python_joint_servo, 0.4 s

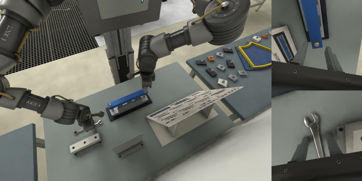R joints 67 43 -122 100 -44 -24 -132, 379 -332 13, 0 0 -100, 100 5 0, 42. L joints 87 -6 -123 115 -61 -16 -81, 327 26 151, 0 0 -100, -95 33 0, 42. Torso joints 923. Base. Camera 675 -163 741, -50 19 -85, 37 93 -1
right.servo_j([1.169, 0.759, -2.135, 1.744, -0.762, -0.418, -2.300])
right.gripper.move(0.042)
left.servo_j([1.519, -0.109, -2.150, 2.006, -1.064, -0.276, -1.416])
left.gripper.move(0.042)
torso.move(0.923)
base.move(0.000, 0.000, 0.000)

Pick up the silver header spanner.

right.servo_j([1.168, 0.759, -2.135, 1.745, -0.761, -0.419, -2.300])
right.gripper.move(0.000)
